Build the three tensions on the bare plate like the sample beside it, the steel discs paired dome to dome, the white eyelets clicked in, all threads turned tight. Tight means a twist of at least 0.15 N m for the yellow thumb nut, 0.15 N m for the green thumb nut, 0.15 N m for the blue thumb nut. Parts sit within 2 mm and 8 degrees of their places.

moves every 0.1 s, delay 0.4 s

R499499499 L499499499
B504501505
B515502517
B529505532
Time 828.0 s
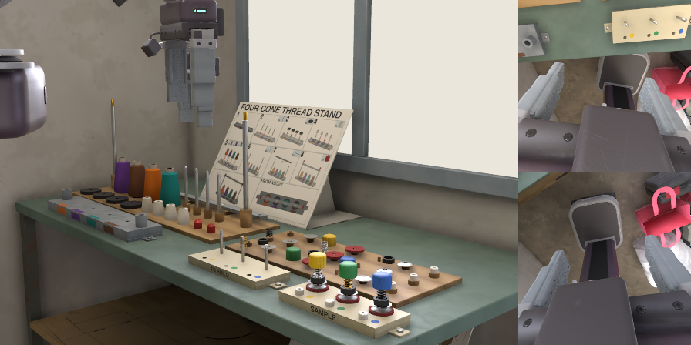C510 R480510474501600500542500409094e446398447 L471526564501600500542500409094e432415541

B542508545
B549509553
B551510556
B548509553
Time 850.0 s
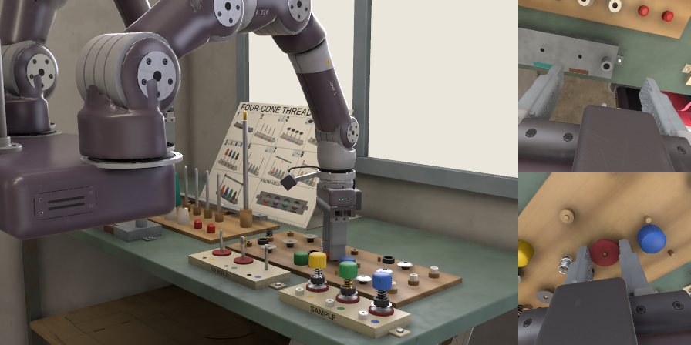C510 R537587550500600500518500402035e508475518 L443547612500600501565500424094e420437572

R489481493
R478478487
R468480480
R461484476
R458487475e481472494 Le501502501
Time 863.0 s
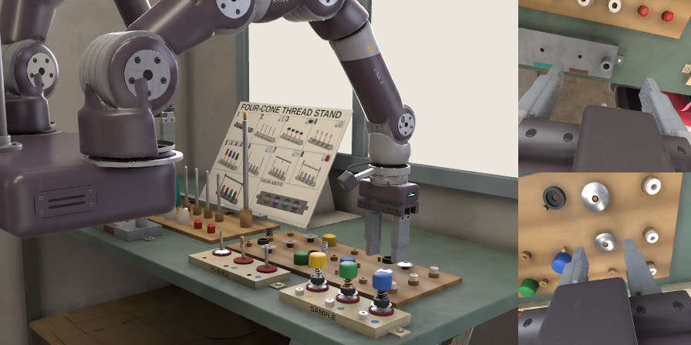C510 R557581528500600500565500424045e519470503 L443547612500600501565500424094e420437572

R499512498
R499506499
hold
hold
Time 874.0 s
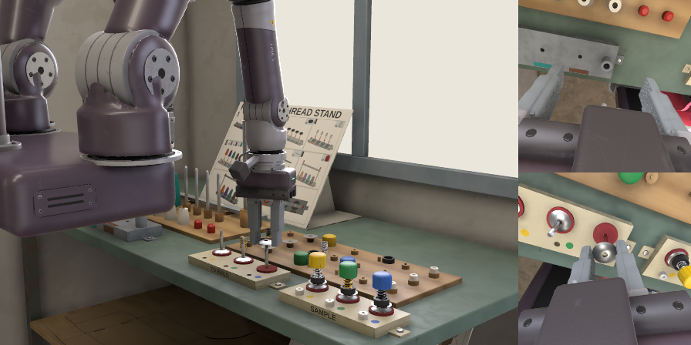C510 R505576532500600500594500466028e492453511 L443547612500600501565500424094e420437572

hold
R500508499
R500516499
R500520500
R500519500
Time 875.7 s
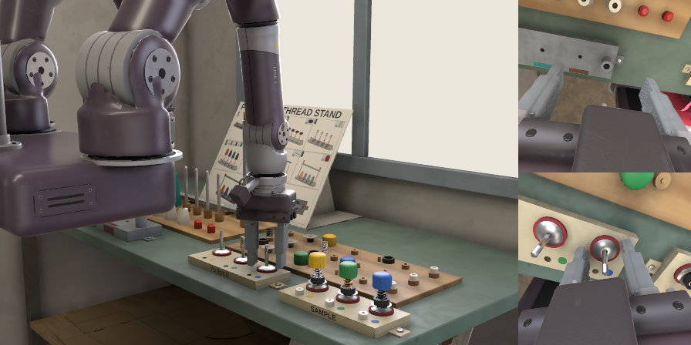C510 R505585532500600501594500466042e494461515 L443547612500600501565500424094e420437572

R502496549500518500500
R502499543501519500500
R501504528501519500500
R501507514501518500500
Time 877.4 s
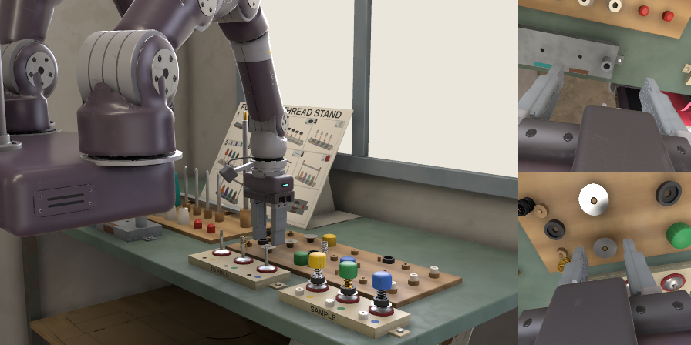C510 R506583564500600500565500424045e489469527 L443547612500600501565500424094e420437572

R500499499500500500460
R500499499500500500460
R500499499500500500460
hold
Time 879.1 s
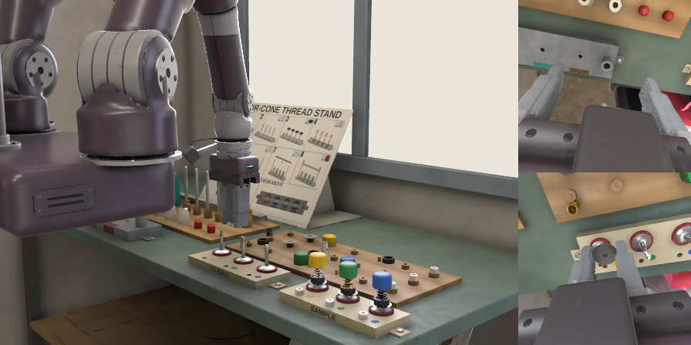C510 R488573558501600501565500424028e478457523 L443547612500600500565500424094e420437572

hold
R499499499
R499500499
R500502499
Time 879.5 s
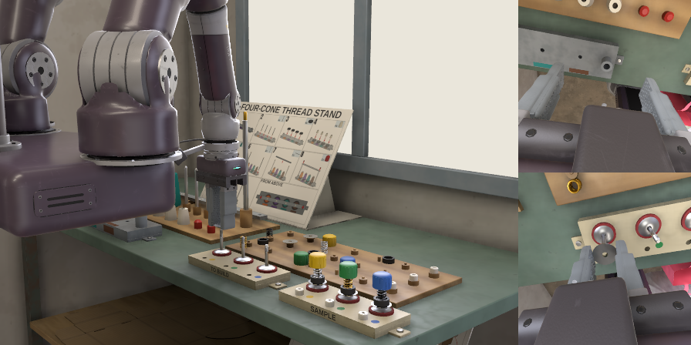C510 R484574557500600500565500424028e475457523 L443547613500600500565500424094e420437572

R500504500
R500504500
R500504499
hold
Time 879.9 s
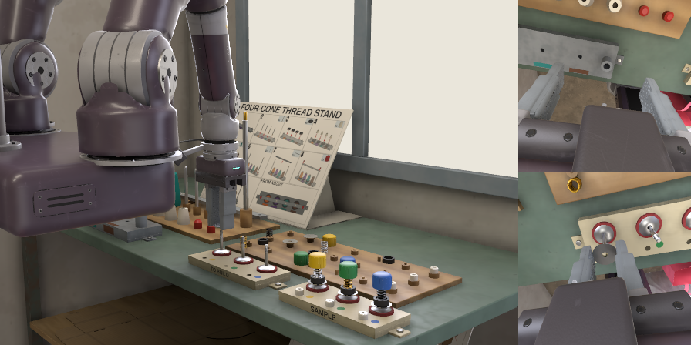C510 R484574557500600500565500424028e475457523 L443547612500600501565500424094e420437572

hold
hold
R500507499
R500515499
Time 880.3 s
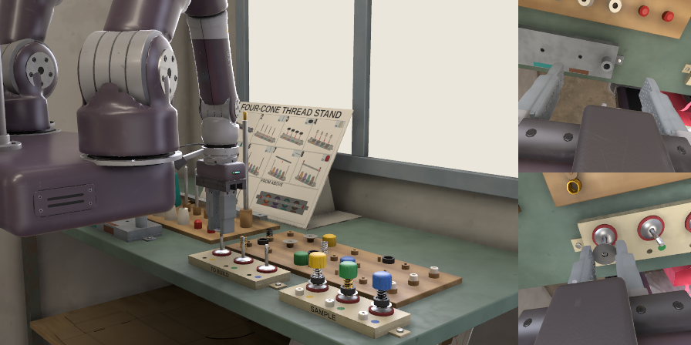C510 R484576557500600500565500424028e475458524 L443547612500600501565500424094e420437572

R500519499
R500518499
R500512499
R500504499501500500514
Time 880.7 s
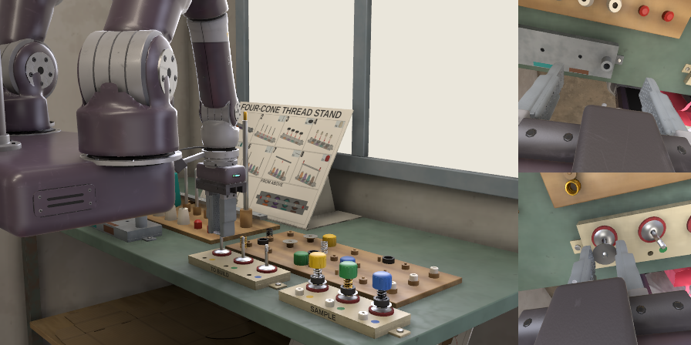C510 R484579557500600500565500424028e475459525 L443547612500600501565500424094e420437572

hold
hold
hold
hold
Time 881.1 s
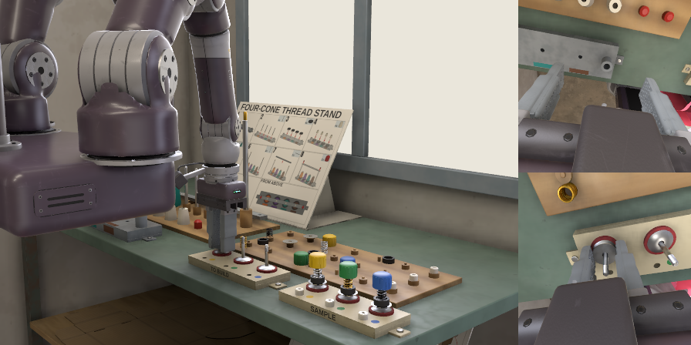C510 R484585558500600500565500424032e476465527 L443547613500600501565500424094e420437572

R500494499
R502489499500500500503
R511485504
R523484510
R534488516
R540494519
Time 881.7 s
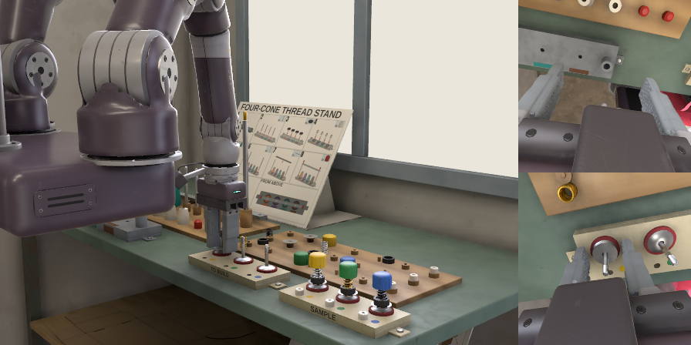C510 R484585558500600501565500424042e476465527 L443547612500600501565500424094e420437572

R543497520
R543498520
R539499518
R533502515
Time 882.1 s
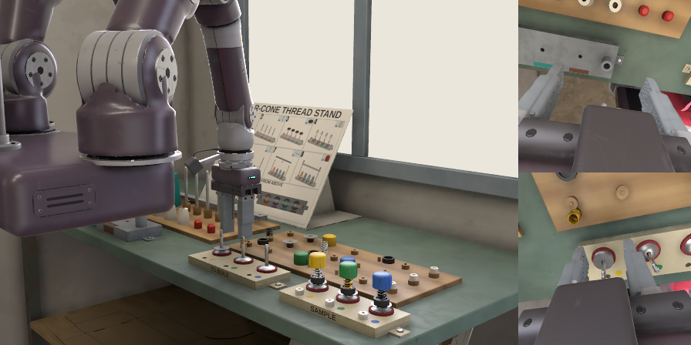C510 R493579562500600500565500424045e481463526 L443547612500600501565500424094e420437572

R522505509
R511508504501500500500
hold
hold
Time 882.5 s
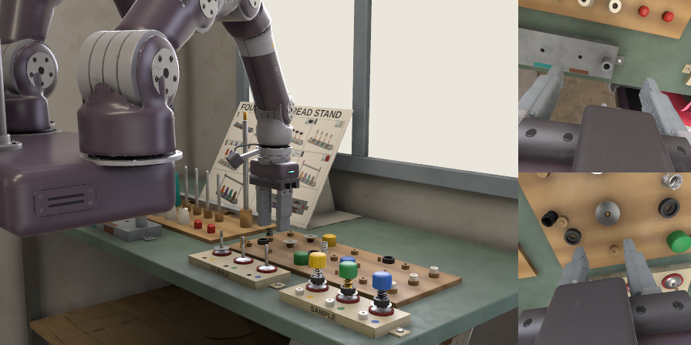C510 R511578570500600500565500424045e490470527 L443547613500600501565500424094e420437572

hold
hold
R500506499
R501512499
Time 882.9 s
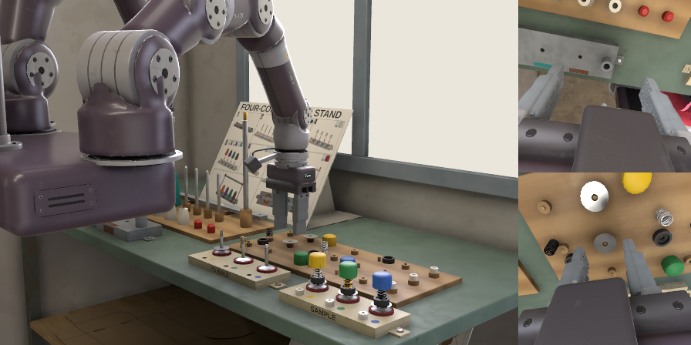C510 R517581573499600500565500424045e494475528 L443547612500600501565500424094e420437572

R501514498
R500511498
R499506499
hold
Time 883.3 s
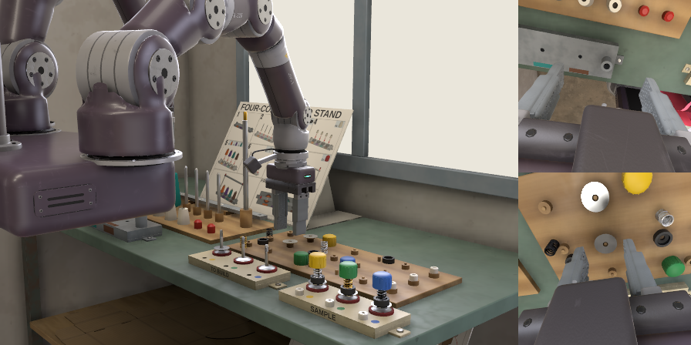C510 R517582573500600500565500424045e494476528 L443547612500600501565500424094e420437572

R500499499
R500499499500500500460
R500499499500500500460
R500499499500500500460
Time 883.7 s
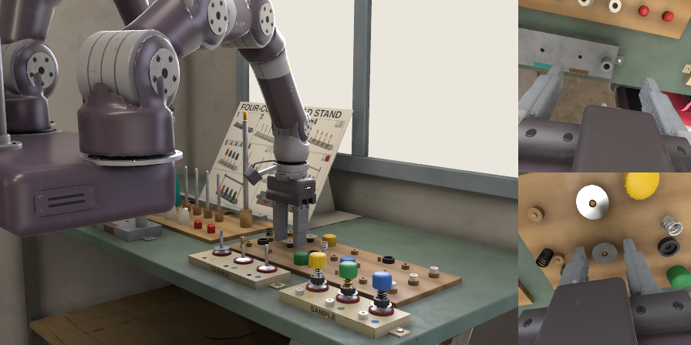C510 R517587573500600500565500424045e495480529 L443547612500600501565500424094e420437572

hold
R500498498
R500493498
R499488497
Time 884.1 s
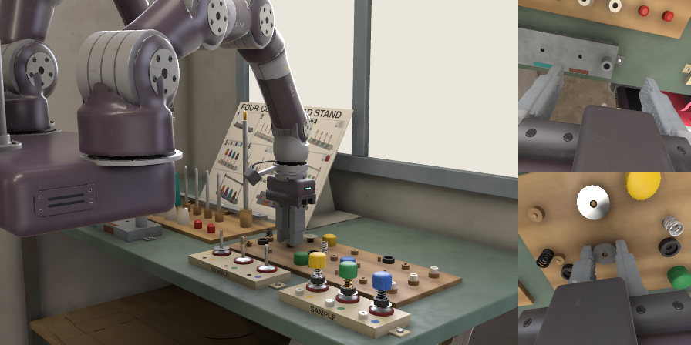C510 R517587573500600500565500424028e495480529 L443547612500600501565500424094e420437572

R492482490
R484478480
R477480470
R472484464
R469487461499501500500
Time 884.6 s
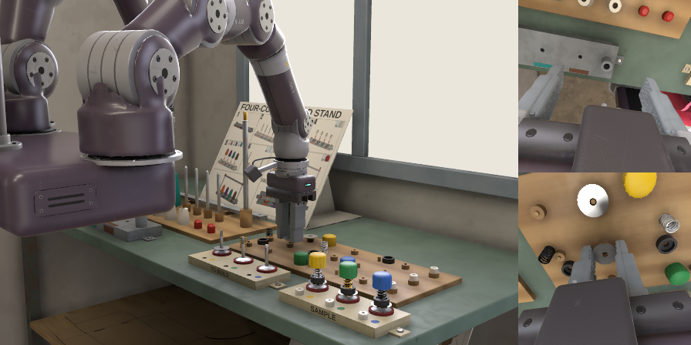C510 R517585573500600500565500424028e494478529 L443547612500600501565500424094e420437572

R470488461
R472490463
R475493467
R483500478
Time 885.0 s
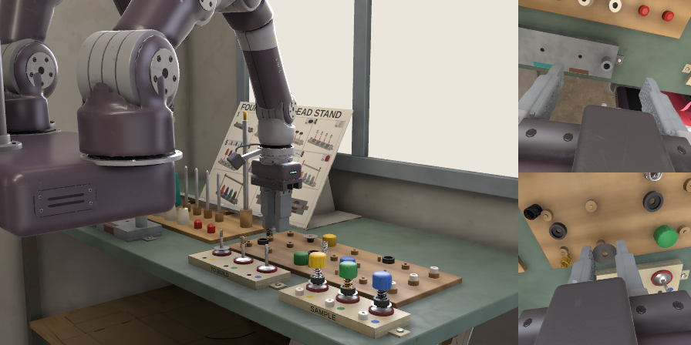C510 R508577562500600501565501424028e489464523 L443547612500600500565500424094e420437572

R491505489
R497505495
hold
hold
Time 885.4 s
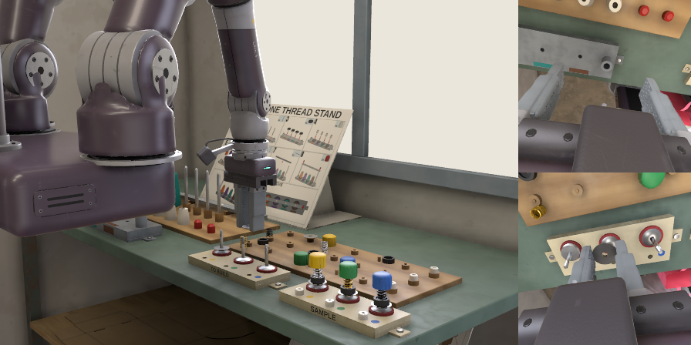C510 R497573547500600501564500423028e483454517 L443547612500600500565500424094e420437572

hold
hold
R500501499
R500503499
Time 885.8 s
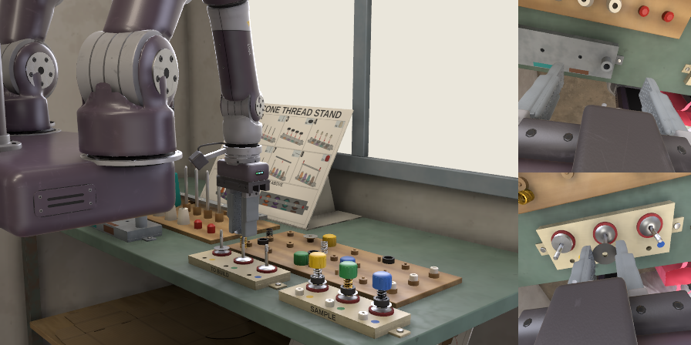C510 R494574545500600500564500423028e483454517 L443547613500600500565500424094e420437572

R500504499
R500504499
R500503498
hold
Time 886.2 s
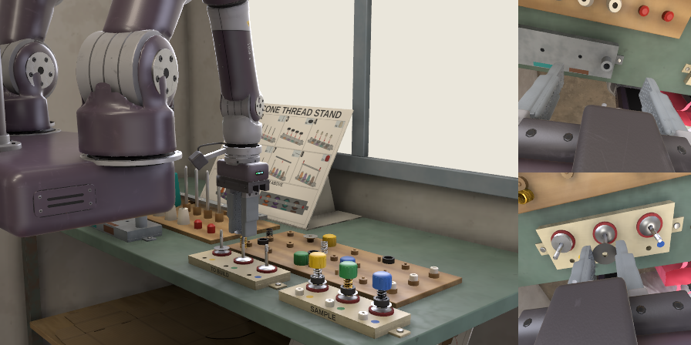C510 R494575545500600500564500423028e483454517 L443547612500600501565500424094e420437572

hold
hold
R500507499
R500515499
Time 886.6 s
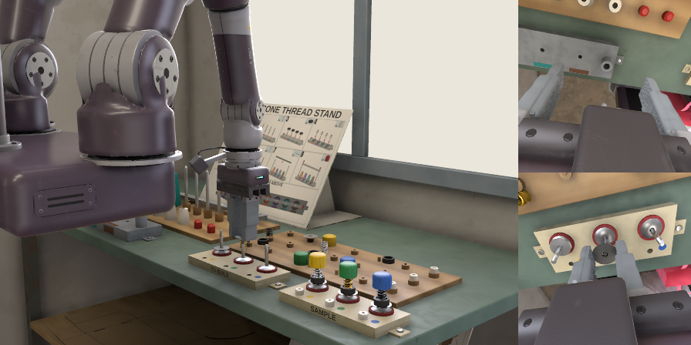C510 R494576545500600500564500423028e483456518 L443547612500600501565500424094e420437572

R500519500
R500518499
R500511499
R500504499501500500514
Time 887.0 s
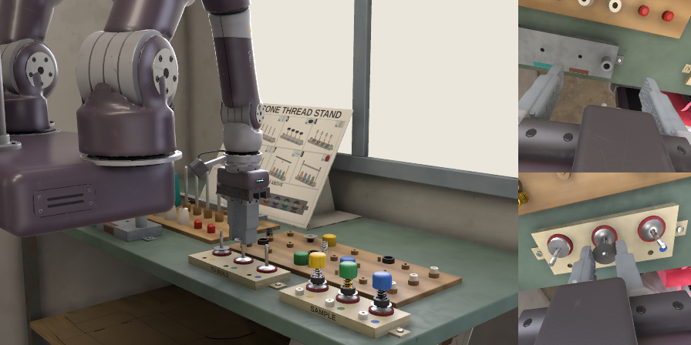C510 R494579545500600500564500423028e483457519 L443547612500600501565500424094e420437572

hold
R500499499500500500500
hold
R499498499
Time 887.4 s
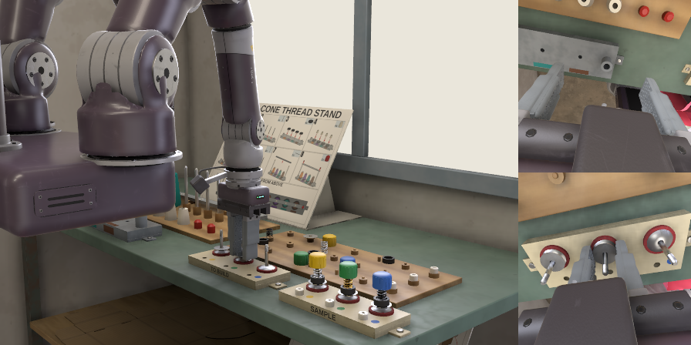C510 R495585545500600500564500423032e485462522 L443547612500600501565500424094e420437572

R499494499
R501488501500500500503
R510485510500503500500
R519485520500507500500
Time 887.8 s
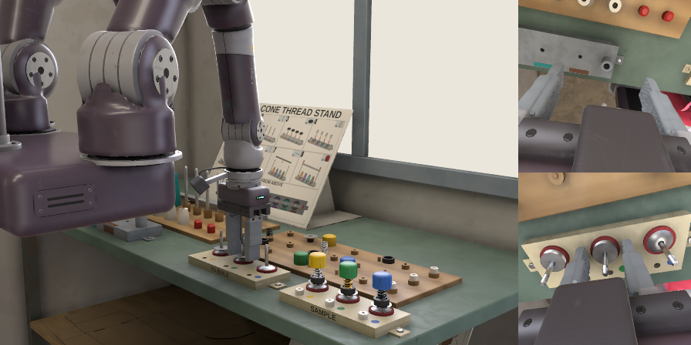C510 R495585545500600500564500423042e485463522 L443547612500600501565500424094e420437572

R527490530500511500500
R532495535500514500500
R533497537500514500500
R533498537500514499500
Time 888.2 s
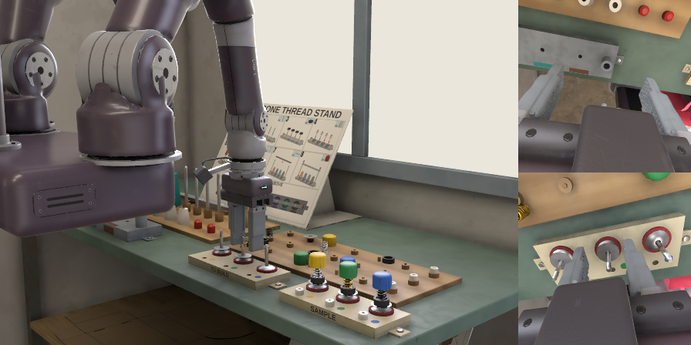C510 R497580548500600500562500421045e485460521 L443547612500600501565500424094e420437572

R533498538501514499500
R533498537501515500500
R531499534501515500500
R527502530501514499500
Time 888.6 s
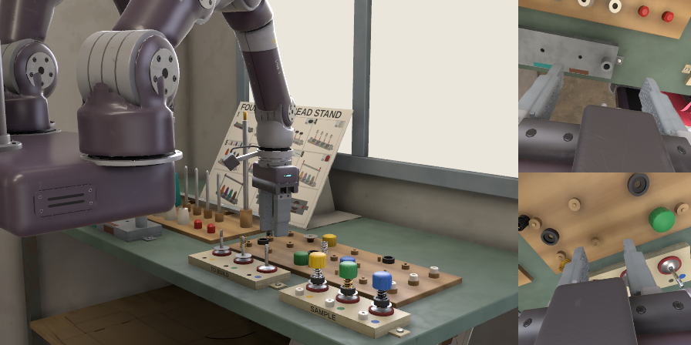C510 R511578563499600499545500411045e490465524 L443547613500600501565500424094e420437572

R518506520501514499500
R508508509501513499500
R502506503501509499500
hold
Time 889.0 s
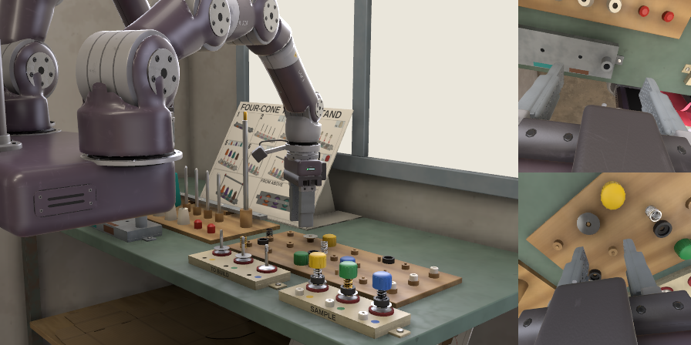C510 R525578579499600499524500403045e496478529 L443547612500600501565500424094e420437572

hold
hold
R501505498
R501511498
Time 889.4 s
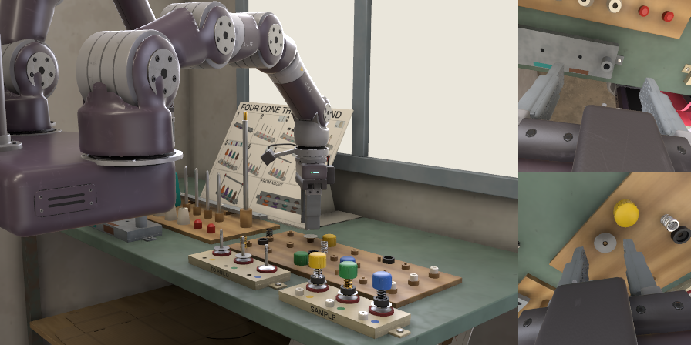C510 R528581583500600500509500400045e498488531 L443547612500600501565500424094e420437572

R501513498
R500511498
R500506498
hold
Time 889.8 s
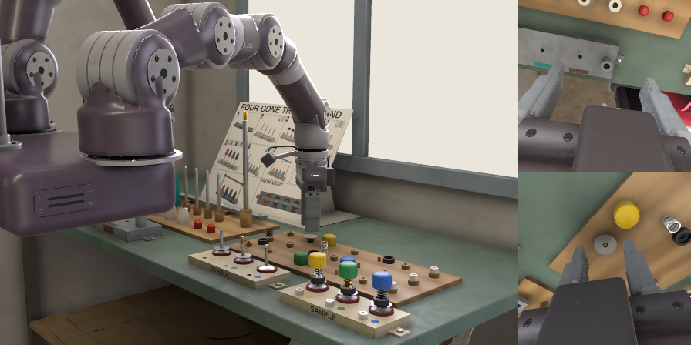C510 R528582583500600500509500400045e498489531 L443547612500600501565500424094e420437572

hold
R499499499500500500460
R499499499500500500460
R500499499500500500460
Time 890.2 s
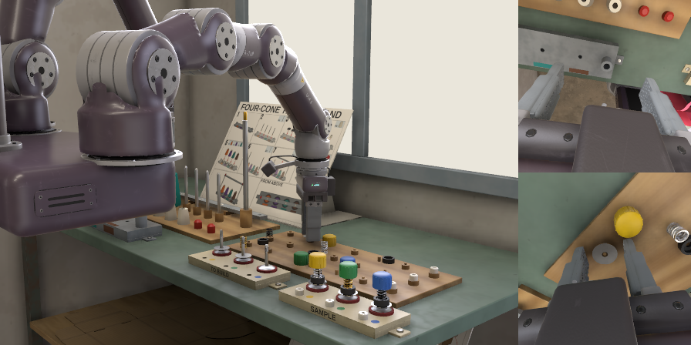C510 R529587582500600500509500400045e499492531 L443547612500600501565500424094e420437572

R500499499500500500490
R500498499500500500490
R500492498501500500490
R499485496
R492481483500499500500
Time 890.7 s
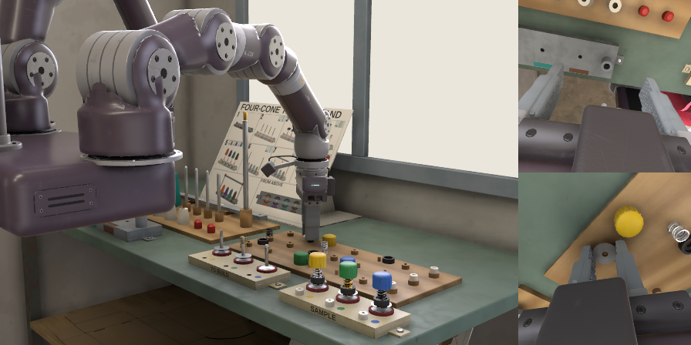C510 R529587583500600500509500400028e499493531 L443547612500600501565500424094e420437572

R486480468
R481483457499498501500
R478488451499498501500
R477490449499498500500
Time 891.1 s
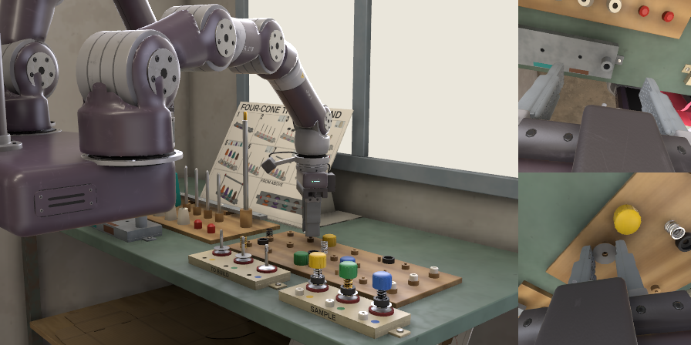C510 R529584582500600501509501400028e499489531 L443547613500600501565500424094e420437572

R477490448499498500500
R477490448499498501500
R477491449499498501500
R478493451499498500500
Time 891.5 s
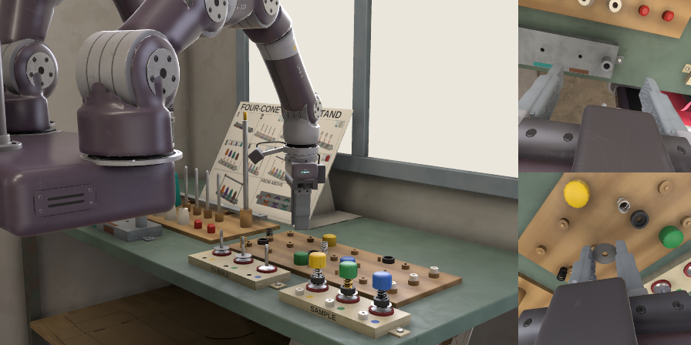C510 R521577566500600501512501401028e496470524 L443547612500600500565500424094e420437572

R481495456499498500500
R487501470499498501500
R493506484499498501500
R497505494
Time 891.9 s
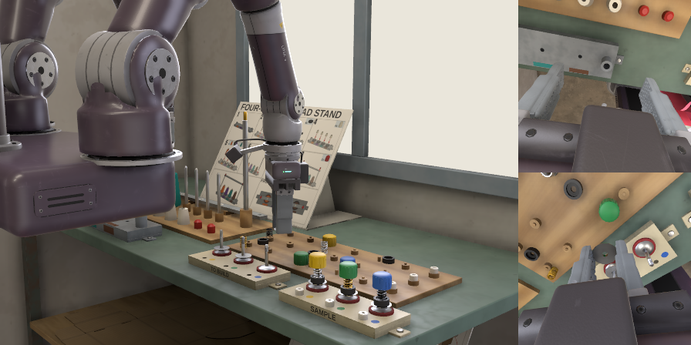C510 R511573545500600501515501401028e492456514 L443547612500600500565500424094e420437572

hold
R499500498
hold
hold
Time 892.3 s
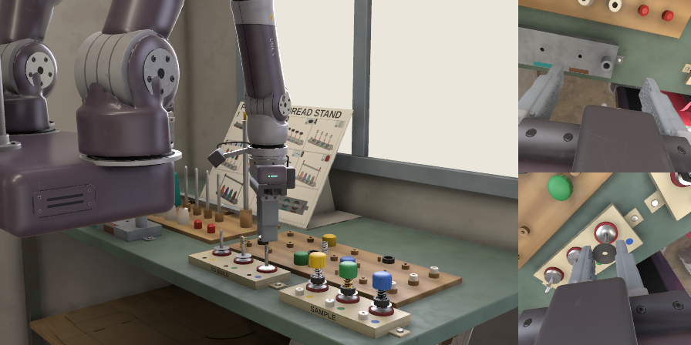C510 R506573533500600501517501401028e491452509 L443547612500600501565500424094e420437572

R500501499
R500504499
R500505499
R500504499
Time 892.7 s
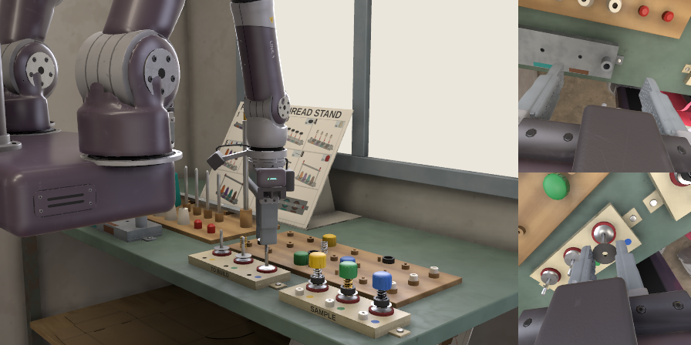C510 R505574532500600500518500402028e491452510 L443547612500600501565500424094e420437572

R500502499
hold
hold
R500507499
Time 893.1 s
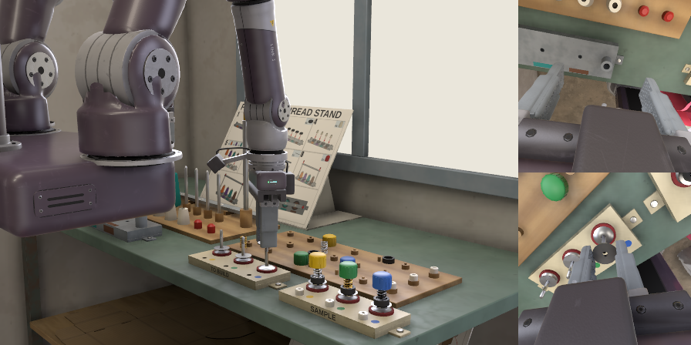C510 R505576532500600500518500402028e491453510 L443547612500600501565500424094e420437572

R500515499
R500519499
R500519499
R500512499
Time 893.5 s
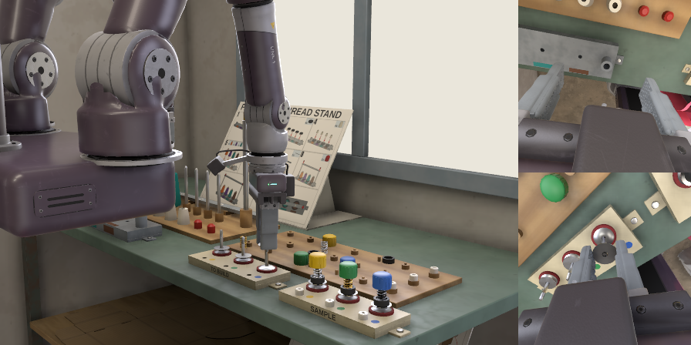C510 R505576532500600500518500402028e491454511 L443547612500600501565500424094e420437572

R499504499500500499514
R499500499
hold
hold
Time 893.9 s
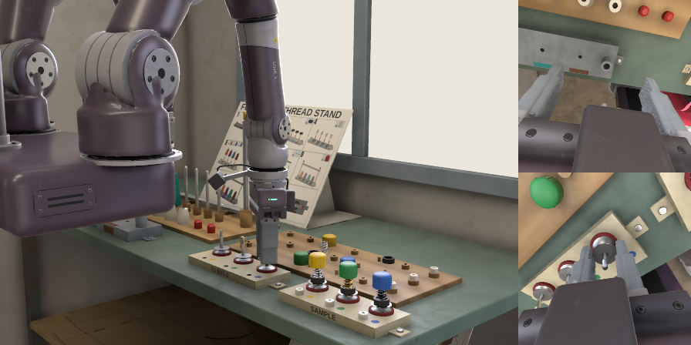C510 R505584532499600500518500402028e494460514 L443547612500600501565500424094e420437572

R500498499
R500493499
R500486500
R500474504500499500500
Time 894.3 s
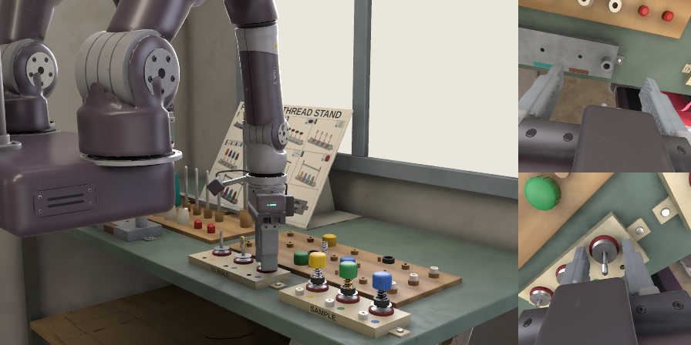C510 R505585532500600500518500402042e494461515 L443547612500600501565500424094e420437572

R499468511500498500496
R498477529500493500500
R498492544500489501500
R498502551500487501500
